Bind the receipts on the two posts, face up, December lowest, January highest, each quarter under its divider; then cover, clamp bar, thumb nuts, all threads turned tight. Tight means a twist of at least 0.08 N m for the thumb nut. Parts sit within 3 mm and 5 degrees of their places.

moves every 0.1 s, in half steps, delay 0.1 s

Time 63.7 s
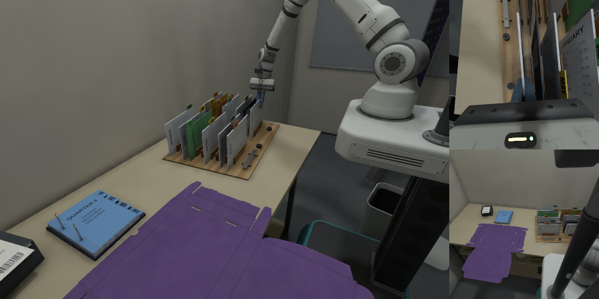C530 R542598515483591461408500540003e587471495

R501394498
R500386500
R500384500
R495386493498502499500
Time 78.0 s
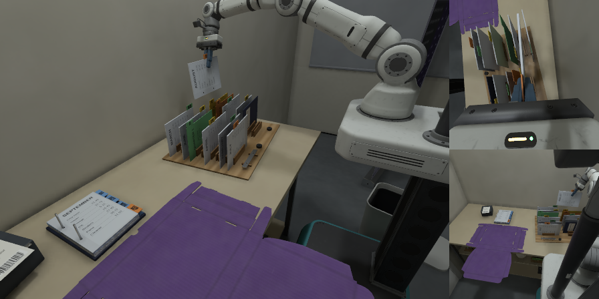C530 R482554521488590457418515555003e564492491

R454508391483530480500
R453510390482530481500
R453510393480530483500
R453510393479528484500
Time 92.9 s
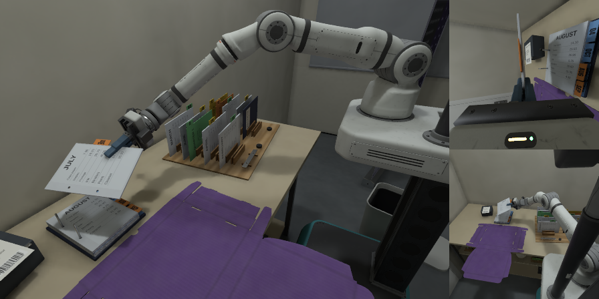C530 R423582381440533427509593535003e537513429

R465578485477530509500
R478584492478528510500
R487574499485522508500
R493554502492514506500
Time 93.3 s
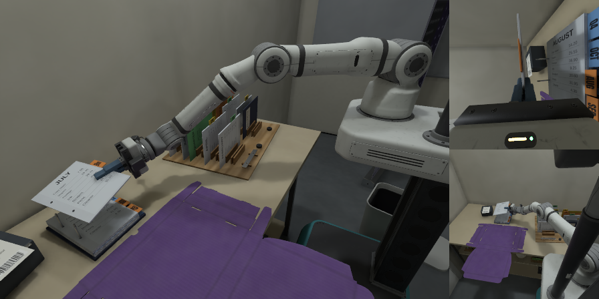C530 R415597376425518436509598517003e535533423

R497530503496508505500
R500516503497504503500
hold
R502502501
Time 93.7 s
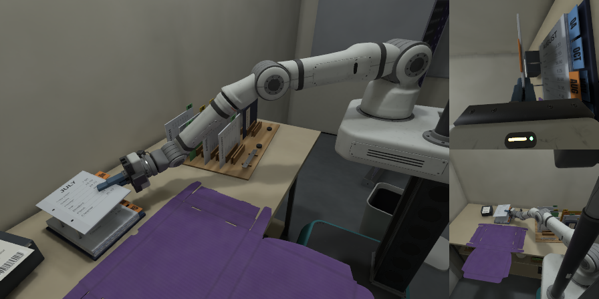C530 R414605376420513441507599513003e536542421

hold
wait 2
R500500500
R500504500
R500506500
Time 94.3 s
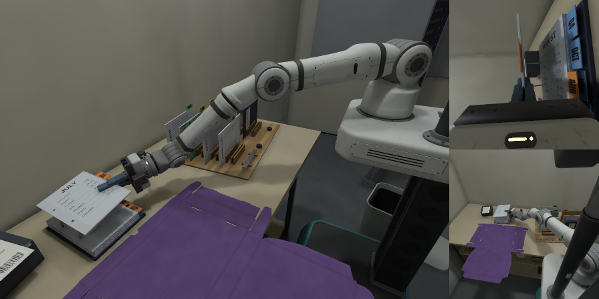C530 R414606376420513441507599513003e536543421

R500508500
R500508500
R500510500
R500510500
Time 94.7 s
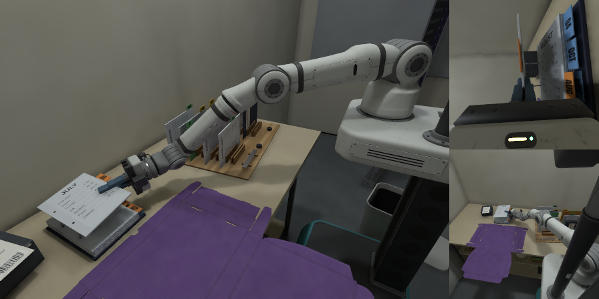C530 R414607376420513441507599513003e536545421

R500512500
R500508500
hold
R502500501
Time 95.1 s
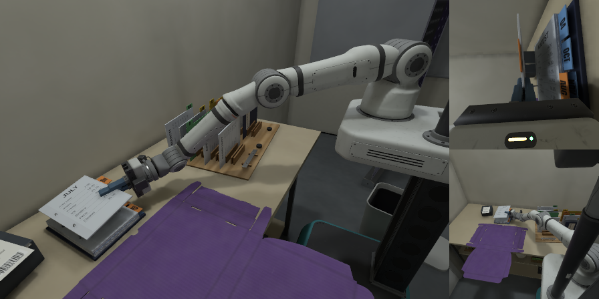C530 R414610376420513441507599513003e536548421

hold
hold
R500510500501502498500
R500522500504502498500
R500530500505500497500
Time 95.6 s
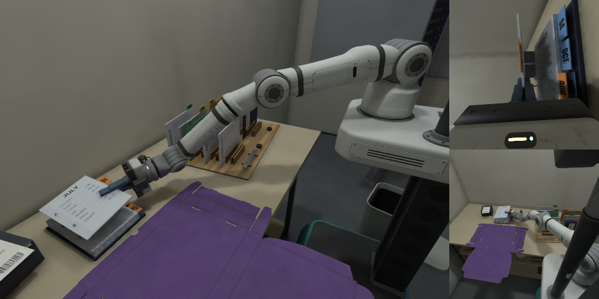C530 R414610376420513442507599513003e536549421

R500526500505500497500
R500520500505500497500
R500518500505500497514
R500510500
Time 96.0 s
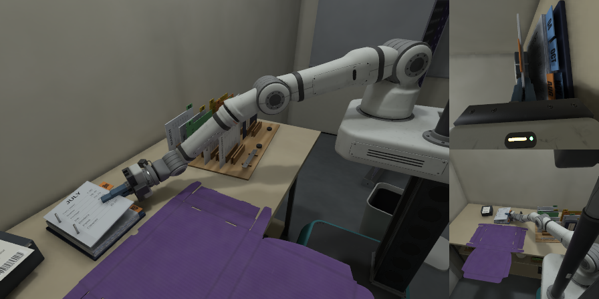C530 R414616376420517442509598517003e537554421

hold
hold
R504500501
R529500509
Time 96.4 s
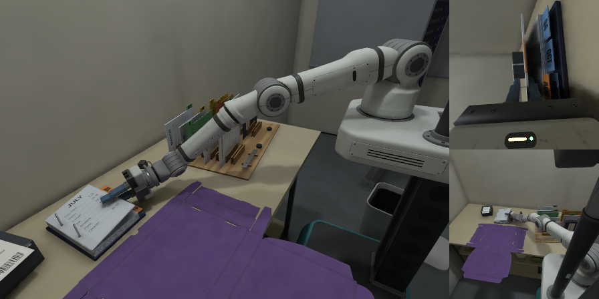C530 R414618376421519442510598518017e537555421

R559500520
R586496530
R596498533
R580494527
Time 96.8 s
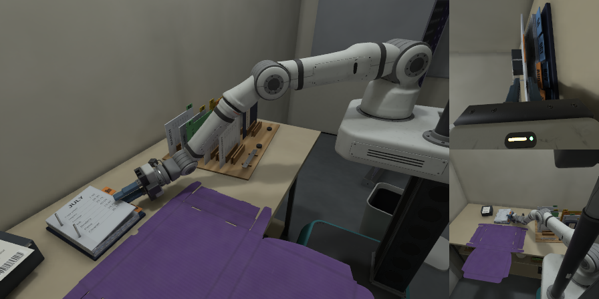C530 R425618380420519442510598518017e535539422

R554490518
R526468507509492502500
R510442501517484504500
R503416497522478508500
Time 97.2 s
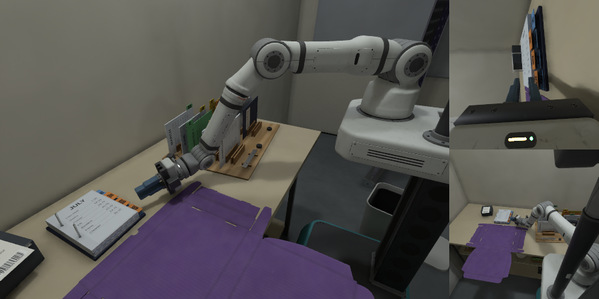C530 R437615384421520442509597520017e535526424

R505410497525476508500
R504406498527474508500
R507406504527474508500
R517416526527474508500
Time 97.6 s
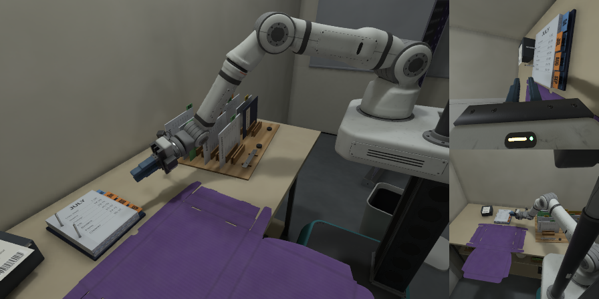C530 R438597384430526433499593537017e538510427

R526430549525474508500
R536450574523476507500
R543466591522480506500
R548476597520480507500
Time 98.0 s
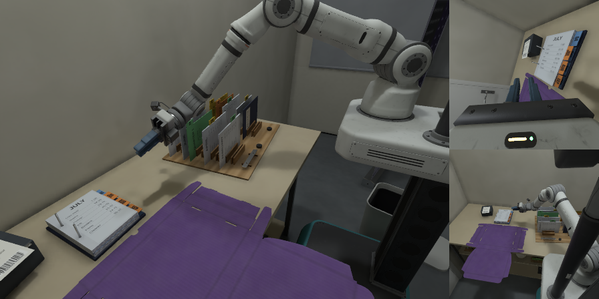C530 R442582393441535427485584552017e542495435

R547480599520480507500
R548484600520480507500
R548484600522480506500
R550486601522480506500
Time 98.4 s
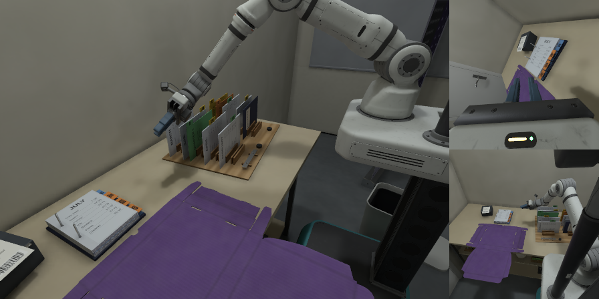C530 R452578413449543425473575561017e547487447

R548488603522478506500
R548494603522478506500
R547494602522478506500
R550496601522480506500
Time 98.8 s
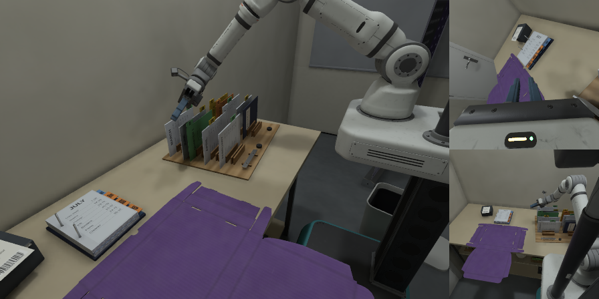C530 R462575434458552426460563567017e553482459

R548498603523478507500
R548498603523478507500
R547500605523478507500
R548502603523478507500
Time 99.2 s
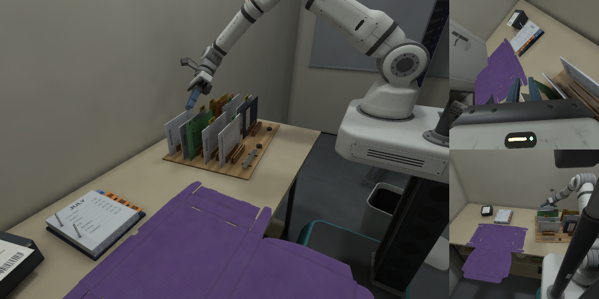C530 R471574456466562429447550569017e558480468

R547504605523478507500
R547504605523478507500
R548506606523478507500
R550506604523478507500
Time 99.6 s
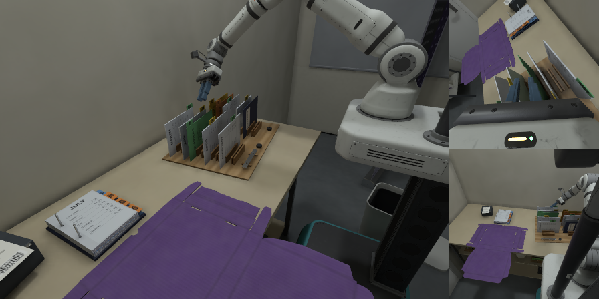C530 R481575477473571435434535566017e563479477

R548508603523478507500
R545510603523478507500
R545510603525478508500
R547510605525478508500
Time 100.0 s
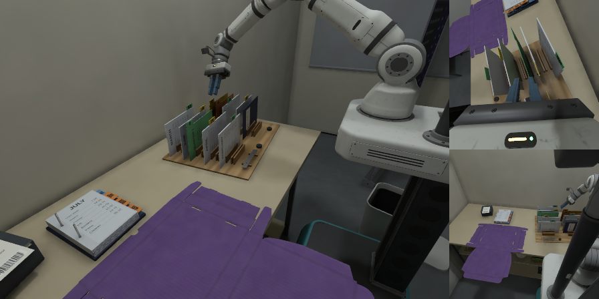C530 R491577499478579443422521559017e567481485

R547510605524478505500
R545514600524480505500
R539518592522480506500
R532522570517484504500
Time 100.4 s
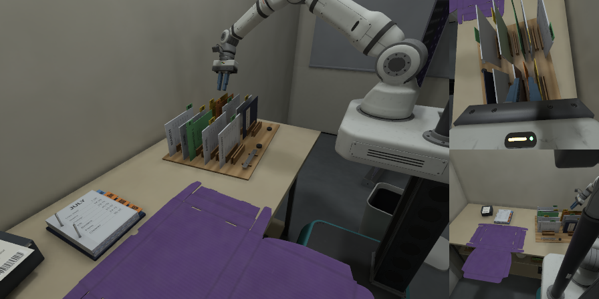C530 R500579521482587454413507548017e571483493

R522526548513488503500
R509520523509492502500
R503508508
hold
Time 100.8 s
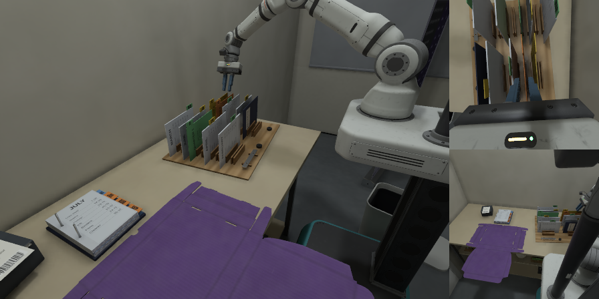C530 R505584532483590461408501540017e573487497

hold
R498524499
R498550499
R497570500
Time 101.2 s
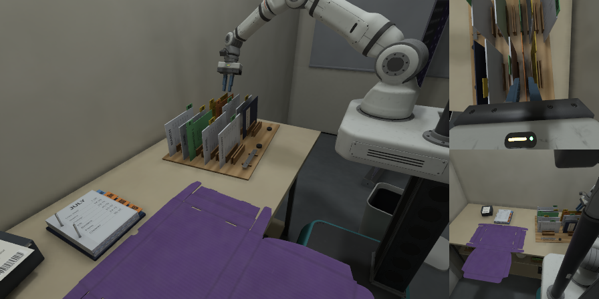C530 R505585532483591461408500540017e572487497

R499568502
R500558500
R501542498
R500522500
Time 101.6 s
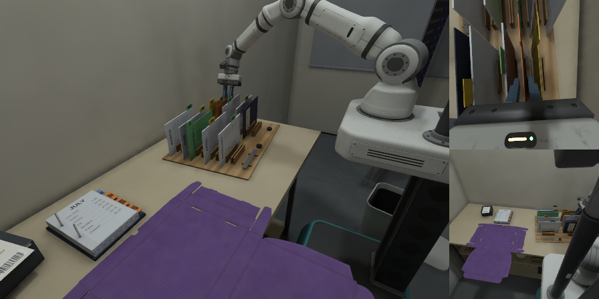C530 R504599532484591461408501540017e570495500

hold
hold
R501498498500500500483
hold
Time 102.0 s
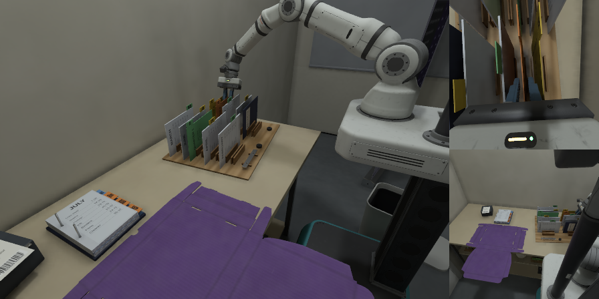C530 R504602532483591461408500540017e569497500

R500500500
hold
R502494501
R502468501
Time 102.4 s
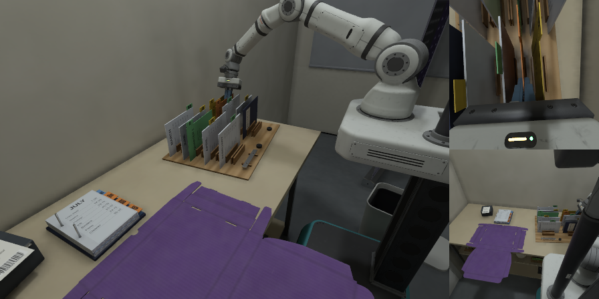C530 R504602532484591461408501540001e569497500

R500436500
R501406498
R501390498
R498384499
